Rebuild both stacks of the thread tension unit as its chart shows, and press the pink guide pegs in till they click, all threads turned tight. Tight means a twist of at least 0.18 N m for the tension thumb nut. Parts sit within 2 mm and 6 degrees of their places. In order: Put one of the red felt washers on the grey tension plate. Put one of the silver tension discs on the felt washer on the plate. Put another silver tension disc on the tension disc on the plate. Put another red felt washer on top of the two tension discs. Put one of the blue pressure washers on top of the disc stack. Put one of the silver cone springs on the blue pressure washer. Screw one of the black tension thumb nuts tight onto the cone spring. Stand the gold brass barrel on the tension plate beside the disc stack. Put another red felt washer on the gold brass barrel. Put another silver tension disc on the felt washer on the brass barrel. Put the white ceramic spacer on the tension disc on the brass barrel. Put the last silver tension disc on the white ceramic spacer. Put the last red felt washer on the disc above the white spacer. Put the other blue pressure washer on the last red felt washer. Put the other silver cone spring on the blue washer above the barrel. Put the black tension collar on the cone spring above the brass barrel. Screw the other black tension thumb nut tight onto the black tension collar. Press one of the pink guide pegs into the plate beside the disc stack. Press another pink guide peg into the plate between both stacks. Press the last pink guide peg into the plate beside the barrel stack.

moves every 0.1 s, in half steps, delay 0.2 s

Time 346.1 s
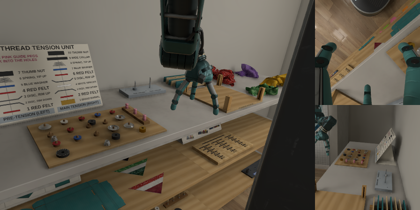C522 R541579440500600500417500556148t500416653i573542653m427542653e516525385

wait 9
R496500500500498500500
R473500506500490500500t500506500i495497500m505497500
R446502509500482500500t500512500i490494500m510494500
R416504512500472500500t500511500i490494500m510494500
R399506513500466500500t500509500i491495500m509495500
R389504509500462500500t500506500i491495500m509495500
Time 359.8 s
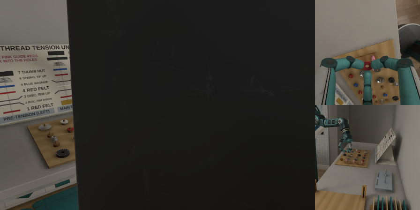C522 R507582468500600500482500402018t500482636i515509637m485509637e518529386

B500500446
B500500451
R498500499 B500500457
B500500462
B500500469
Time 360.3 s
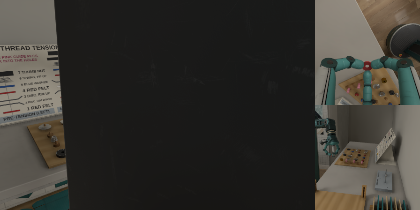C522 R539583468500600500461500408018t500482636i515509637m485509637e534529386

B500500475
B500500482
R497498501t500502499m506496495 B500500488
hold
B505500499
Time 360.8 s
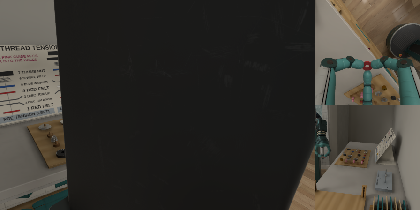C522 R556583465500600500451500413018t500482636i515509637m485509637e541529384

Rm506496496 B514500500
B524500500
B534500501
B544500501
B552500500
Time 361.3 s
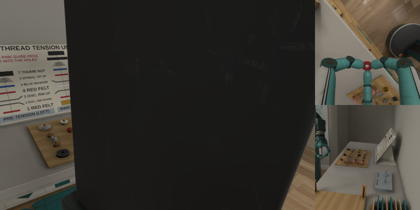C522 R560582468500600501450501413018t500482637i515508636m485509636e545529388

B559500500
B564500500
B567500500
B569500500
B569500500
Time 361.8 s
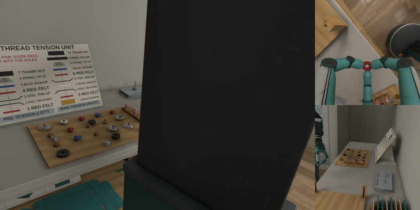C522 R576582488500600500450500413018t500482637i515508636m485509636e563529410

B567500500
B564500500
B559500500
B552500500
B544500500
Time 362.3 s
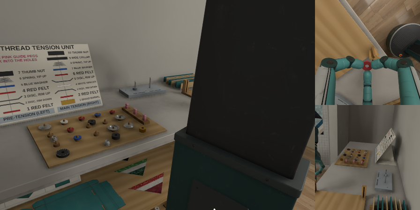C522 R601583519500600500450500413018t500482637i515508636m485509636e585529438

B535500500
B525500500
B515500500
B505500501
B500500505
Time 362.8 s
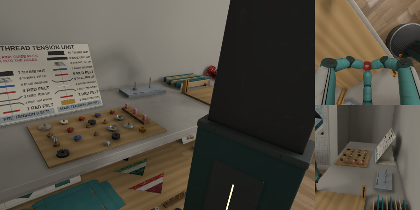C522 R614583536500600500450500413018t500482637i515508636m485509636e599529455

B499500513
B500500522
R499502502m505496496 B500500530
B500500537
R497502501t500503498m505496496 B500500544
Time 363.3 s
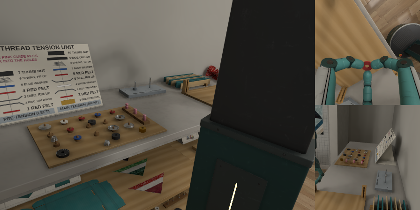C522 R611582538500600500453500412018t500482637i515508636m485509636e597529457

Rm505496496 B500500551
Rm505496496 B500500557
Rm505496496 B500500563
Rm505496496 B500500568
R499500502m505496496 B500500573
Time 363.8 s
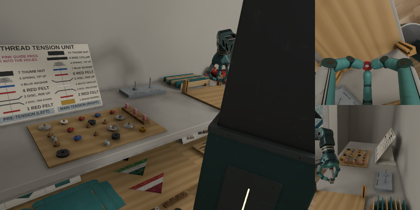C522 R584582541500600500469500405018t500482637i515508636m485509636e585529458

Rm505496496 B500500576
Rm505496496 B500500579
Ri495496496m505496496 B500500582
Ri495496496m505495496 B500500585
Ri495496496m505495496 B500500586
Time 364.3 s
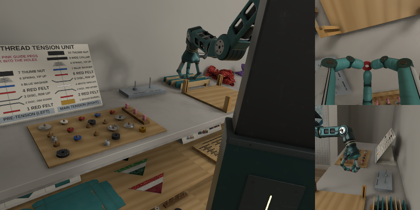C522 R542582536500600500496500400018t500482637i515508636m485509636e566529457

Ri495496496m505495496 B500500585
Ri495496496m505495496 B500500585
Ri495496496m505495497 B500500584
Ri495496496m505495497 B500500582
Ri495496496m505495496 B500500579
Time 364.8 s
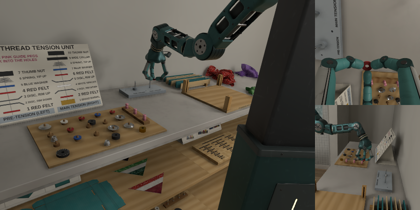C522 R499582516500600500527500404018t500482637i515508636m485509636e546529448

Ri495496496m505495496 B500500576
Ri495496496m505495496 B500500572
Ri495496496m505495496 B500500566
Rm505495496 B500500561
Rm505495496 B500500555
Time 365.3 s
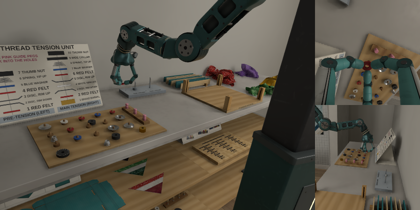C522 R468582490500600500551500414018t500482637i515508636m485509636e530529436

Rm505495496 B500500549
R502500502m505495496 B500500542
Rm505495496 B500500535
Ri495496497m505495496 B500500527
Ri495496497m505495496 B500500519
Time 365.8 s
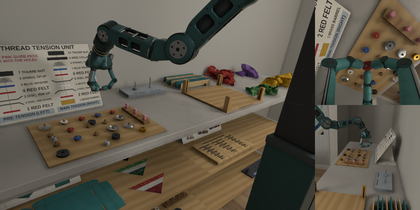C522 R448582462500600500569500428018t500482637i515508636m485509636e522529424

Ri495496497m505495496 B500500512
R502500502i495496496m505495496 B502500504
Ri495496496m505495496 B511500500
Ri495496496m505495496 B522500499
Ri495496497m505495497 B526500500
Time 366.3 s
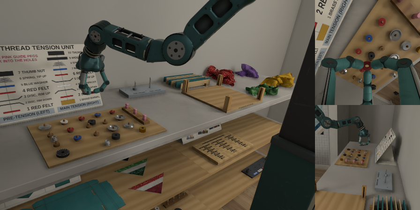C522 R444582454500600500574500432018t500482637i515508637m485509636e520529421

Ri495496497m505495497 B518500499
Ri495496496m505495496
Ri495496496m505495496
Ri495496497m505495496
Ri495496497m505495496
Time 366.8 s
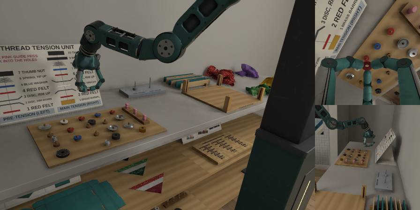C522 R437584463500600499573499432018t500482637i515508637m485509637e514529428

Ri496496497m505495496
Ri496496496m505495496
Ri496496496m505495496
Ri496496497m505495496
Ri496496497m505495496
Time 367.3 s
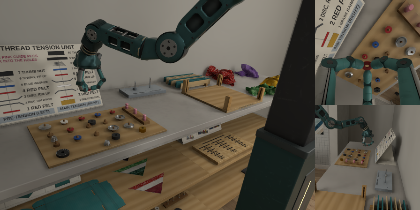C522 R439583461500600500573500432018t500482637i515508637m485508637e514529428

Ri496496497m505495496
Ri496496497m505495496
Rt500504498i496496497m505495496
Ri496496497m505495496e500506500
Ri496496497m505495496e500512500
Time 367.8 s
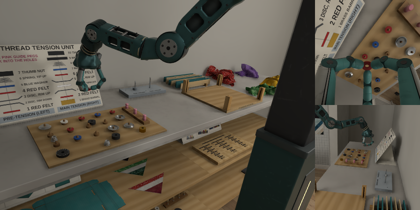C522 R439582461500600500573500432018t500482637i515508636m485508637e514529428

R502496498i496496497m505495496e498516500
Ri496496497m505495496e498518502
R500498500i496496497m505495496e496520502
Ri496496497m505495496e496524502
Ri496496497m505495496e494526501
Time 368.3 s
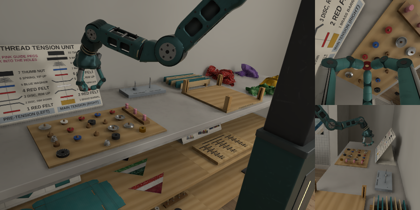C522 R439582461500600500573500432018t500482637i515508636m485508637e514532428

Ri496496497m505495496e494528501
Ri496496497m505495495e492530503
Ri496496497m505495495e492532503
Ri496496497m505495495e490532503
Ri496496497m505495496e490532503
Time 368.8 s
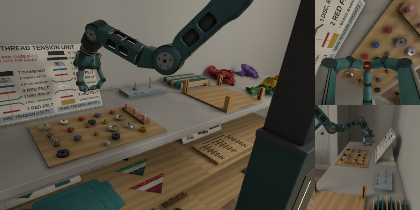C522 R439582461500600500573500432018t500482637i515508636m485508637e513539428

Ri496496497m505495496e487532505
Rt500504497i496496497m504495496e487532505
Ri496496497m504495496e487530505
Ri496496497m504495496e487528505
Ri496496497m504495496e487528505
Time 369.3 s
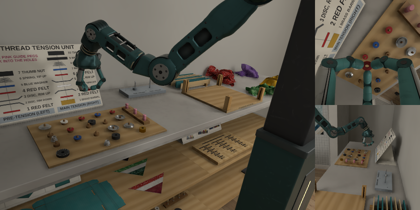C522 R439582461500600500573500432018t500482637i515508636m485509636e510548429

Ri496496497m504495496e485528505
Ri496496497m504495496e485528505
Ri496496497m504495497e485526505
Ri496496497m504495497e485524505
Ri496496497m504495497e485524505
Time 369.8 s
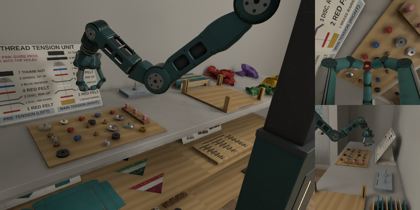C522 R439582461500600500573500432018t500482637i515508636m485509636e507556430

Ri496496497m504495497e483524504
Ri496496497m504495497e483524506
Ri496496497m504495497e485522505
R500500500i496496497m504495497e487516505
Ri496496497m504495497e490512503
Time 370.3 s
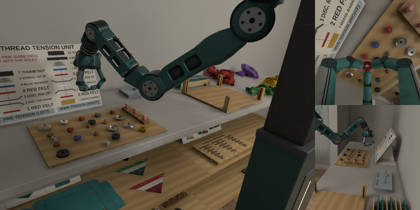C522 R439582461500600500573500432018t500482637i515508636m485509636e503563432

Ri496496497m504495497e492510503
R500502500i496496497m504495497
Ri496496497m504495497e496506502
Ri496496497m504495497
Ri496496497m504495497
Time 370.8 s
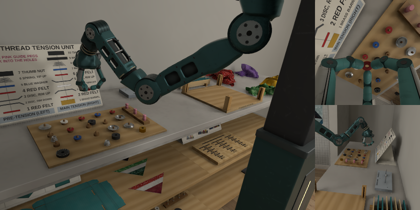C522 R439582461500600500573500432018t500482637i515508636m485509636e501566433

Ri496496497m504495497
Ri496496497m504495497
Ri496496497m504495497
Ri496496497m504495497
R503500506i496496497m504495496
R512500525500504500500i496496497m504495496
R521500550500510500500i497496497m504495497
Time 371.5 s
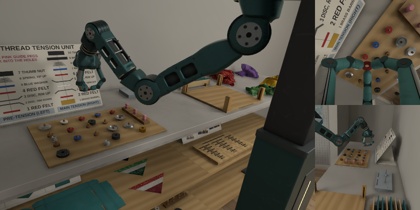C522 R439582461500600500573500432018t500482637i515508636m485509636e500567433

R531502573500516500500i497496497m504495497
R540500588500518500500i497496497m504495497
R543500595500518500500i497496497m504495497
R541500596502518500500i497496498m504495497
R541500596502518500500i497496498m504495497
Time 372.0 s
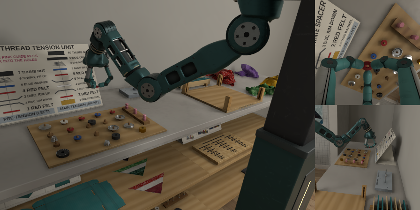C522 R444583473500600500567500426018t500482637i515508636m485509636e503566440

R541500594502518502500i497496498m504495497
R543500595500518502500i497496497m504495497
R543500597500518500500i497496497m504495497
R543500597502516500500i497496497m504495497
R541500594502516500500i497496498m504495497
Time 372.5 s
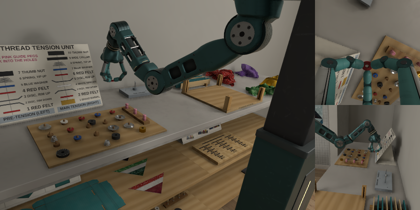C522 R456583501499600500553501415018t500482637i515508636m485509636e509563453

R541500594502516500500i497496498m504495497
R541498594502516500500i497496498m504495497
R541500594502514500500i497496497m504495497
R541500594502514502500i497496497m504495497
R541500594502514502500i497496497m504495497
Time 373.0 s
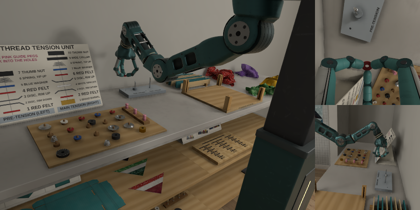C522 R467583527500600501539501408018t500482637i515508637m485509637e514555467

R540502588502512500500i497496497m504495496
R528512565502508500500i497496497m504495496
R516518540i497496498m504495497
R506514517502502500500i497496498m504495497
Ri497496498m504495497
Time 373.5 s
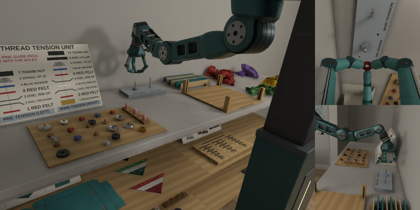C522 R477583548499600501529501404018t500482636i515508636m485509636e519540479

Ri497496497m504495497
R498500500502500500500i497496497m504495497
R498504500i497496497m504495497
R498514502502500500500i497496497m504495496
R498524502502500502500i497496497m504495496
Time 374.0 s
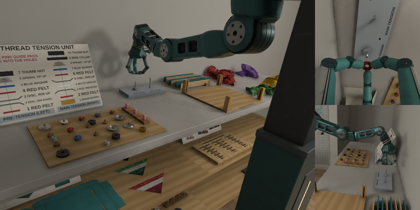C522 R478585552499600502528502404018t500482637i515508636m485509637e519539480

R498528502i497496497m504495496
R500528502i497496498m504495497
R500528500i497496498m504495497
R500528498i497496498m504495497
R500524500i497496497m504495497
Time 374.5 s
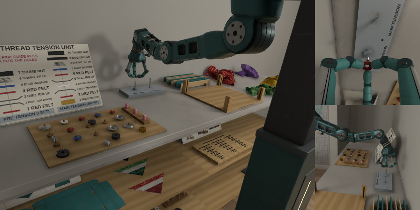C522 R478591552498600503528503404018t500482637i515509636m485509636e520541479

R500524500i497496497m504495497
R500528500i497496497m504495497
R500534500i497496498m504495497
R500536500i497496498m504495497
R500532500i497496498m504495497
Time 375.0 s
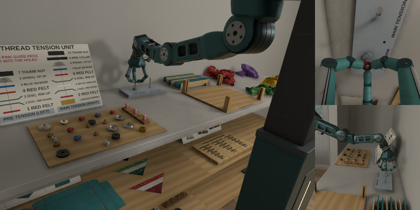C522 R478598552498600503528503404018t500482637i515508636m485509637e520543479

R500520500i497496497m504495497
R500508500i497496497m504495497
R500502500i497496497m504495497
Ri497496497m504495496
Ri497496497m504495496
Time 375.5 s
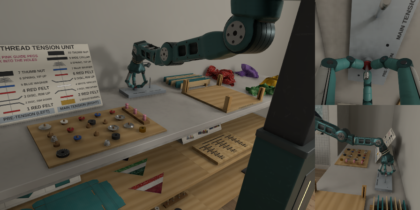C522 R478605552498600503528503404018t500482637i515508637m485509637e520542479

Ri497496498m504495497
Rt500503498i498497498m503496498
Rt500501499i499499499m501499499
Rt500499500i501500500m499500500
Rt500498500i501501500m499501500
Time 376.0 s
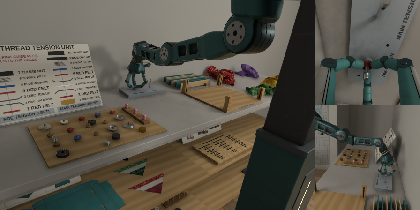C522 R478605552498600503528503404018t500482637i515509636m485509637e520542479

Rt500497500i502501500m498501500
Rt500495500i505503500m494503500
Ri505503500m495503500
hold
hold
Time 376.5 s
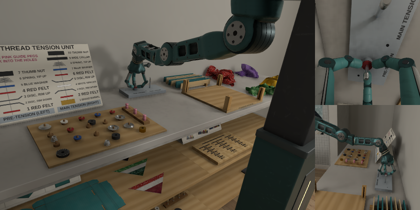C522 R478605552498600503528503404026t500478636i518510636m482511637e520542479

hold
R500494500
R500470500
R500442500
R498416498
R493406489t500497500i503502500m497501500
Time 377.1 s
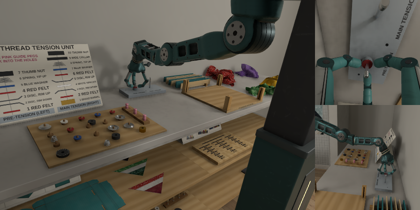C522 R478603552498600503528503404031t500476636i521512637m479512637e520543478

R478422462500498500500t500492500i507504500m493504500
R460452432498496498500
R450480411498494498500
R445496404498492500500
R445504404498492500500
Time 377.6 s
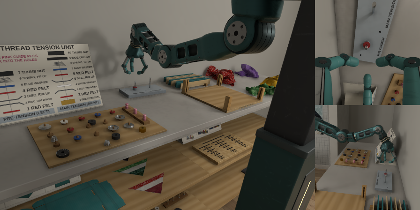C522 R475584547498600503529504404041t500471637i525514637m475514637e517546475

R447502404498492498500
R447500404498492498500
R445500404498492500500
R445500406498492500500
R447502406498492498500
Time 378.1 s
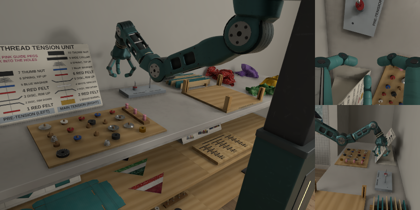C522 R461582522498600503535503407047t500468636i528516637m472516637e510556462

R445500406498492500500
R445500404498490500500
R447500404498490498500
R447500406498490498500
R447500406498490500500
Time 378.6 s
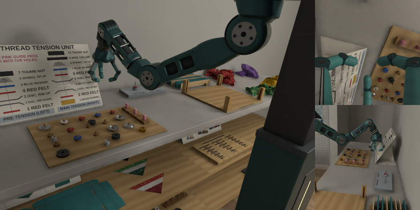C522 R445582494498600502543502410047t500468636i528516637m472516637e502559448

R447500406498490500500
R445500406498490500500
R445500406500490500500
R447500406500490500500
R447500404498492500500
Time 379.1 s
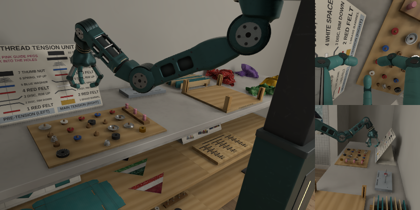C522 R430583469499600500551501414047t500468636i528516637m472516637e494557435

R445498404498492500500
R447500406500492500500
R449508409500492500500
R452524417500492500500
R467556445
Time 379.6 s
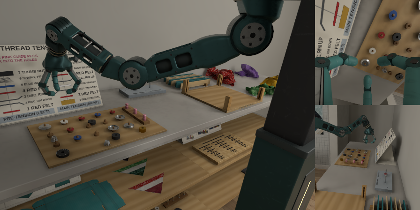C522 R416583444500600500558500419047t500468636i528516637m472516637e487550421

R484582474
R497582494
R500562500
R500532500
hold
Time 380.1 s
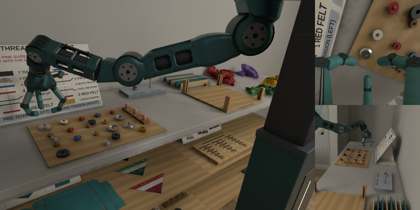C522 R409598431501600500561500421047t500468636i528516637m472516637e485546414

hold
hold
R496516504500500502500
R493530505500500504500
R495538506
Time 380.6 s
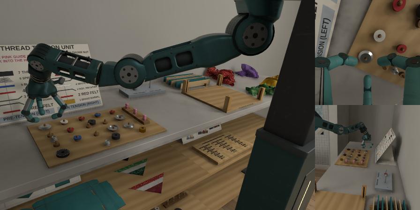C522 R409602431500600500561500421047t500468636i528516637m472516637e485547414

R498540502
R500530500
R500518500
hold
R500502500
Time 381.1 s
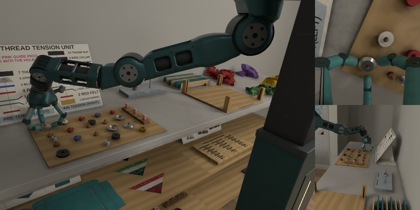C522 R408611431499600500561501421047t500468636i528516637m472516637e485547415

hold
Rt500504500i496497500m505497500
hold
Ri496497500
Rt500505500i496497500m505497500
Rt500505500i496497500m505497500
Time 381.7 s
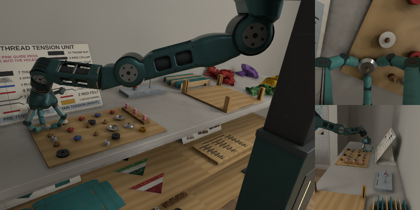C522 R408612431498600500561501421041t500471636i525514637m476514637e485546415

Rt500501500i500500499m500500499
Rt500500499i497498498m503498498
Rt500501498i495497497m504498497
Ri496498498
Rt500502499i496498499m504498498
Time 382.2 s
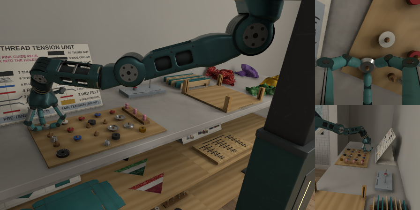C522 R408611431498600500561501421034t500474636i522513636m479512636e485546414

hold
Rm504498499
hold
R500496500
R500486500
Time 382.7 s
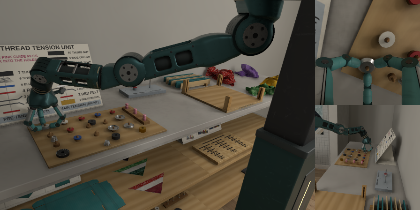C522 R408611431498600500561501421032t500474636i521512636m480512636e485546415

R500468500
R500450500
R500428500
R500406502
R507402513
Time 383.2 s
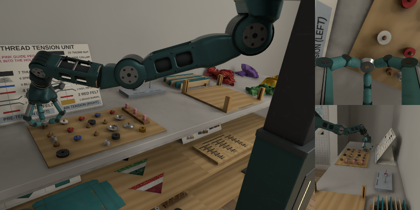C522 R408605431498600500561501421032t500474636i521512636m480512636e486548414

R521414534500502500500
R534440560500506500500
R546472581500510500500
R553494594500510500500
R555502596500510500500
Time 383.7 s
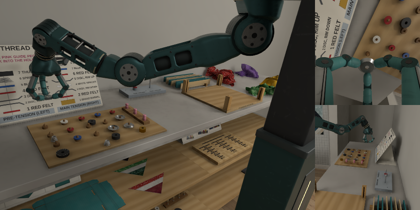C522 R411583438497600500559502420032t500474636i521512636m480512636e486547418

R555502596500512498500
R555500594500512498500
R555500594502512500500
R555500596502512500500
R557500596500512500500
